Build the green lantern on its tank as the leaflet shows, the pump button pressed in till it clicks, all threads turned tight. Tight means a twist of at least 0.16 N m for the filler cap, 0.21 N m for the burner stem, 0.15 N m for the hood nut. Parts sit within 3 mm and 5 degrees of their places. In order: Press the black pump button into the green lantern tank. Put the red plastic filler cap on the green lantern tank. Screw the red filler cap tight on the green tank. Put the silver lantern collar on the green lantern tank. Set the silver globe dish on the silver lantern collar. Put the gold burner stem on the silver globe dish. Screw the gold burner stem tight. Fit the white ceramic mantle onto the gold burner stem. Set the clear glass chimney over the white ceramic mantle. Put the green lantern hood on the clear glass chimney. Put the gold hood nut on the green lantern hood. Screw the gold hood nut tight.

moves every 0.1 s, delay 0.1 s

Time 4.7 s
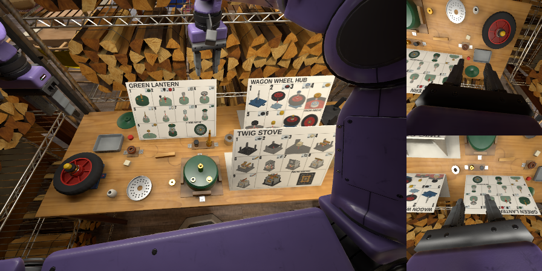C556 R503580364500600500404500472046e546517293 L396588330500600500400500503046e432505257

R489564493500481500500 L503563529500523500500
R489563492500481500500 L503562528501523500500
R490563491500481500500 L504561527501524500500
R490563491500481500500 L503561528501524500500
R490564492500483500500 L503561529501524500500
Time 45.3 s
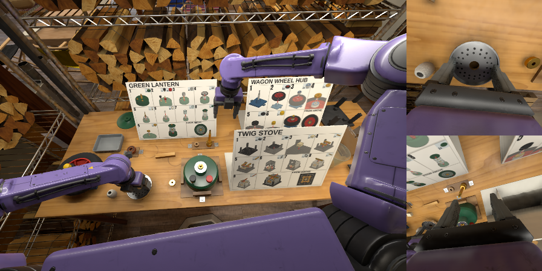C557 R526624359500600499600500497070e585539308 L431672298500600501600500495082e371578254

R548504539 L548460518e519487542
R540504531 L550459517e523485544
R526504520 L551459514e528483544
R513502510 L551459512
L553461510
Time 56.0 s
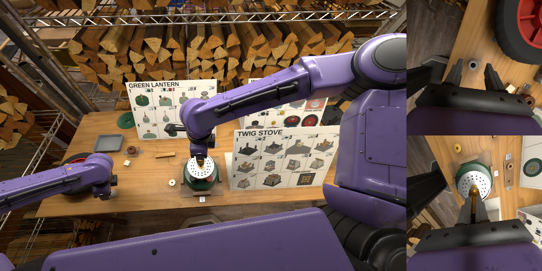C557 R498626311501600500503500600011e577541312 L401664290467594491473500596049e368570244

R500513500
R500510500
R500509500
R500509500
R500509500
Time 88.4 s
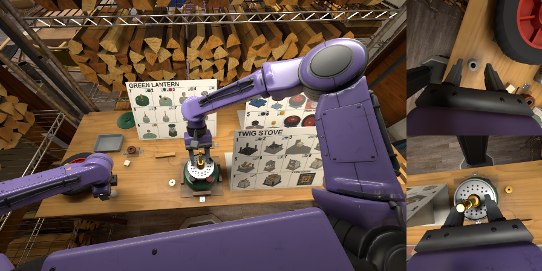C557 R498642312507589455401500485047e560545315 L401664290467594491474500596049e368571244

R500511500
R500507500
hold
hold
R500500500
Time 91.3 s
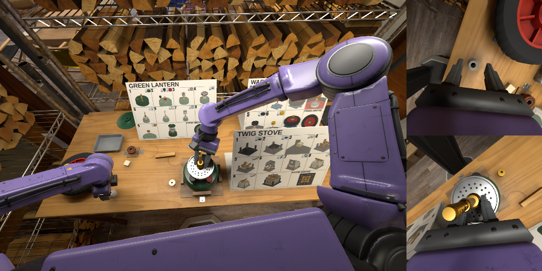C557 R498647312483589458407500538031e568544315 L401664290467594491473500596049e367571244

R500502500500502500516
hold
hold
hold
R500493500 L500504500
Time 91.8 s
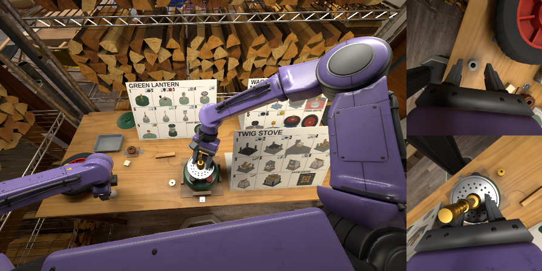C557 R498647312482589458408500539047e569544314 L401664290467594491473500596049e368571244

R500482500 L500512499
R500470500e510485491 L499520499
R500462499e512482489 L500524499
R501463503501500499500 L500524499
R504468511503500498500 L501520499
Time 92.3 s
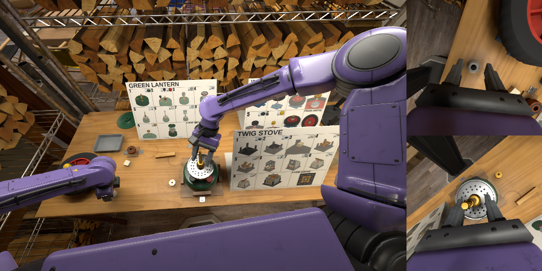C557 R498637312482589459408500540047e571539312 L401671290467594490473501596049e368571247

R510472523505500498500 L500515499
R516469536506500497500
R522463545507500497500 L500503500500500500478
R527459548507500497500e514489488
R531457547507500497500e516490487
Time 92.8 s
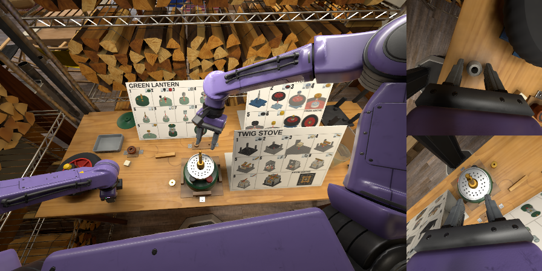C557 R504623324485593466408500540047e575532307 L401676290467594490473500596032e369572251

R535457544507500497500e517491487
R540457539507499496500e518489485
R546458533508499496500 L500500500500500500497
R553462525508500496500 L501496500
R560469516509500496500 L502488501
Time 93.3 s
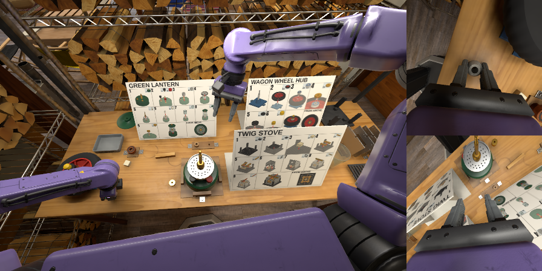C557 R520605342489597476408499539047e583527300 L401676290467594490474500596030e369572251

R566478506509500495500e541496469 L508480506e499496496
R570488499509500495500 L518475513501500499500
R571498496509500495500 L531471522501500495500
R570506496509500495500e547515465 L542466528503500489500
R562511497509500495500e542519469 L550462531504500483500
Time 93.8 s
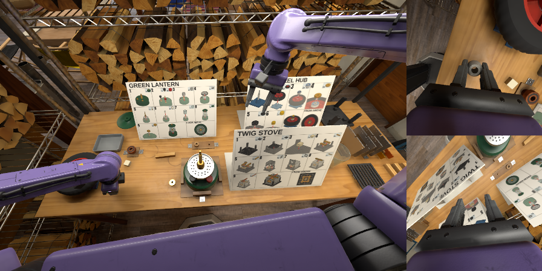C557 R549597344495599490408499540047e601526287 L408666295469595492474500596030e370570253

R549513499508500495500 L553460529505500480500
R532510500507500496500 L554458526505500480500
R516506500 L553457522505500483500
L552456519504500487500e511482518
L552455516e516478526
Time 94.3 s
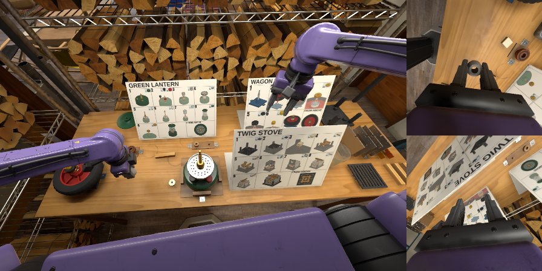C557 R565601344499600500408499540047e614532277 L430648306495600499474500596030e372563257

L553455514e521474532
L554455511500500498500
L555456508
L555457506
L556459504500500500500e541469531
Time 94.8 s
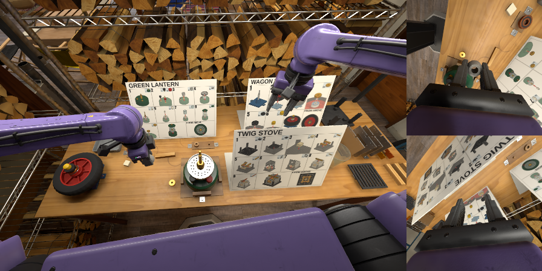C557 R565601343500600500408500540047e614532276 L453629311499600500474500596030e381552270

L557461502499500502500e546469530
L558464501498500506500e557467530
L558467500497500511500e572464529
R501500500 L559471499495500517500e586466526
L559476498494500521500e598472521
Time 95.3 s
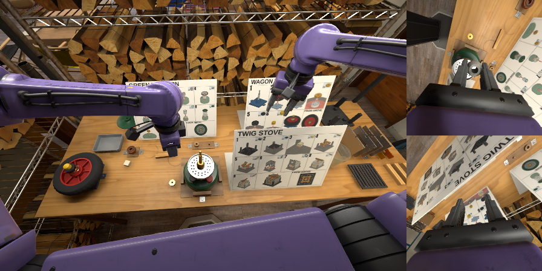C557 R565601343500600500408500540047e614532276 L477613312490600497473500596030e404537283

L554484498494500521500e594482514
L545492498496500515500e576492508
L531498499498500509500e548500504
Le523502501
hold
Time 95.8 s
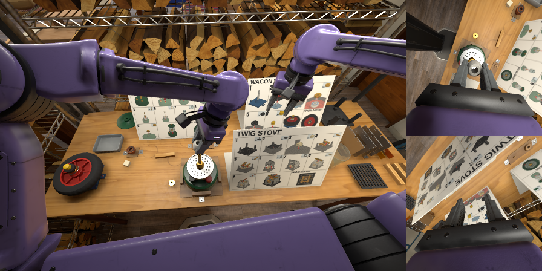C557 R565602343500600500408500540047e613532276 L497608311467594490473500596030e438529289

hold
L499500500
hold
L501500500
hold
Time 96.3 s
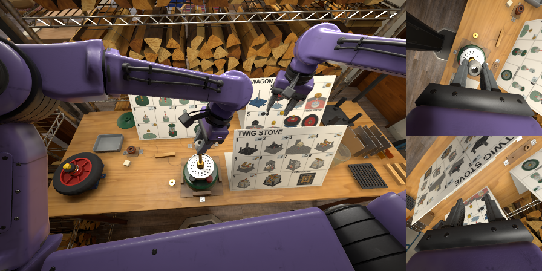C557 R565601343500600500408500540047e614532276 L498608311467594491473500596030e441530289

R500501500
hold
hold
L500500500500500500497
L500500500500500500497
L500500500500500500497
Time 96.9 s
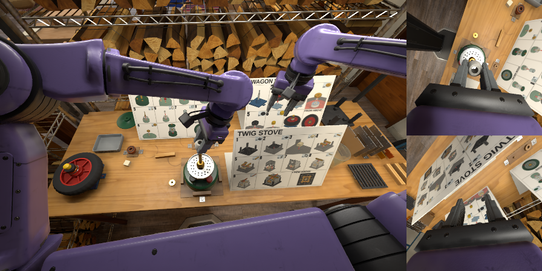C557 R566601343500600500408500540047e614532276 L498608311467594491473500596030e441530289

L500500500500500500497
L500500500500500500497
L500500500500500500497
L500500500500500500497
L500500500500500500497
L499500500500500500497
L499501499500500500497
L499508499500500500497
L499516499500500500497
L499523499500500500497
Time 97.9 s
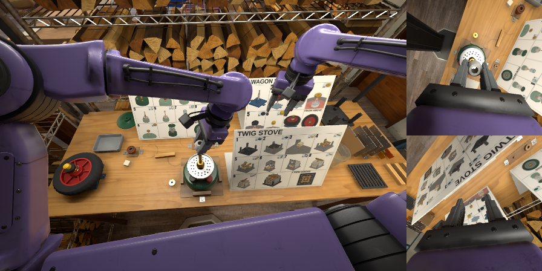C557 R566601343500600500408500540047e614532276 L498609311467594490473500596030e441530289

L499524500500500500497
L500521500
L500517500500501500497
L500517499500501500497e500510507
L500519499500500500497e500512508
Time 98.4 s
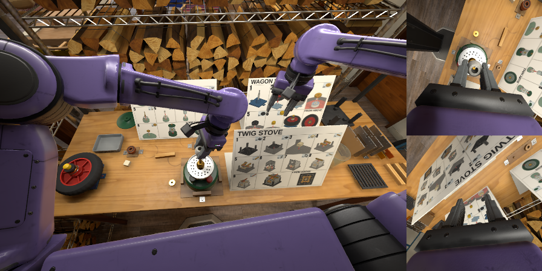C557 R566601343500600500408500540047e614532276 L497618311466594490473500596030e442534292

L500527500500500499497
L500533500500500499497
L500533500500500500497
L500527500501500500497
L500519500501500500497
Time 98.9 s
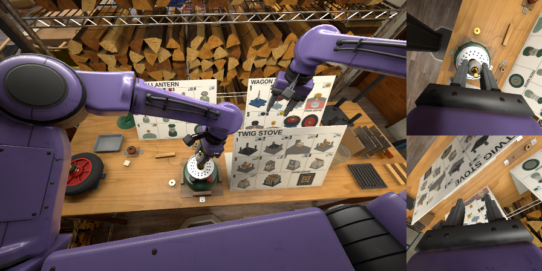C557 R566602343500600500408500540047e614532276 L497631311467594490474501596030e444540295

L499514500
L500508499500500500497
L500504500500500500497
L500501500500500500497
L500500500500500500497
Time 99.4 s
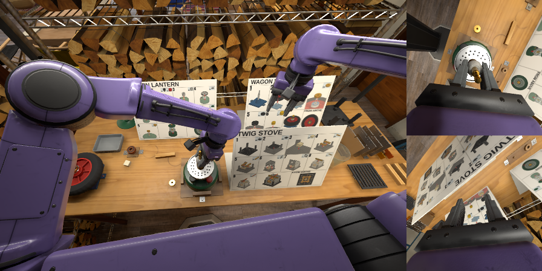C557 R566602343500600500408500540047e614532276 L497636311467594491474500596030e445543297

hold
L500500500500500500520
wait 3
L499498500e496502501
L499488500
L499477500
